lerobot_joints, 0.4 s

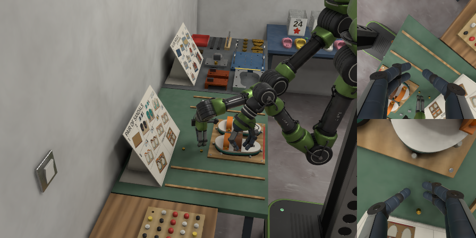R joints -33 43 42 -40 -91 -80, 635 52 38, 1 0 -100, -41 91 0, 24, tips 0 -21 145, 12 20 147, -12 20 147. L joints 8 3 140 -15 -104 -166, 437 300 230, 0 0 -100, 86 51 0, 23, tips 0 20 145, 12 -19 147, -12 -19 146. Torso joints 638. Base. Camera 452 1485 1139, 16 -81 -56, -98 -20 0
{"right_j1.pos": -32.7, "right_j2.pos": 42.9, "right_j3.pos": 42.0, "right_j4.pos": -39.6, "right_j5.pos": -91.3, "right_j6.pos": -79.7, "right_grip.pos": 19, "right_thumb_x.pos": 0.0, "right_thumb_y.pos": -20.9, "right_thumb_z.pos": 145.4, "right_index_x.pos": 11.5, "right_index_y.pos": 19.7, "right_index_z.pos": 146.5, "right_middle_x.pos": -11.5, "right_middle_y.pos": 20.2, "right_middle_z.pos": 147.0, "left_j1.pos": 8.2, "left_j2.pos": 2.8, "left_j3.pos": 139.5, "left_j4.pos": -14.7, "left_j5.pos": -103.7, "left_j6.pos": -166.2, "left_grip.pos": 18, "left_thumb_x.pos": 0.0, "left_thumb_y.pos": 20.5, "left_thumb_z.pos": 145.5, "left_index_x.pos": 11.5, "left_index_y.pos": -19.1, "left_index_z.pos": 146.8, "left_middle_x.pos": -11.5, "left_middle_y.pos": -19.2, "left_middle_z.pos": 146.5, "t1.pos": 637.6, "forward.pos": 0.0, "left.pos": 0.0, "turn_left.pos": 0.0}

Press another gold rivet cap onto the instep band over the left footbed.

{"right_j1.pos": -35.2, "right_j2.pos": 44.9, "right_j3.pos": 40.4, "right_j4.pos": -39.3, "right_j5.pos": -93.2, "right_j6.pos": -78.1, "right_grip.pos": 19, "right_thumb_x.pos": 0.0, "right_thumb_y.pos": -20.7, "right_thumb_z.pos": 145.2, "right_index_x.pos": 11.5, "right_index_y.pos": 20.3, "right_index_z.pos": 146.5, "right_middle_x.pos": -11.5, "right_middle_y.pos": 19.8, "right_middle_z.pos": 146.7, "left_j1.pos": 8.2, "left_j2.pos": 2.8, "left_j3.pos": 139.5, "left_j4.pos": -14.7, "left_j5.pos": -103.7, "left_j6.pos": -166.2, "left_grip.pos": 18, "left_thumb_x.pos": 0.0, "left_thumb_y.pos": 20.5, "left_thumb_z.pos": 145.0, "left_index_x.pos": 11.5, "left_index_y.pos": -18.9, "left_index_z.pos": 146.8, "left_middle_x.pos": -11.5, "left_middle_y.pos": -19.3, "left_middle_z.pos": 146.4, "t1.pos": 637.6, "forward.pos": -0.1, "left.pos": -0.1, "turn_left.pos": 0.0}
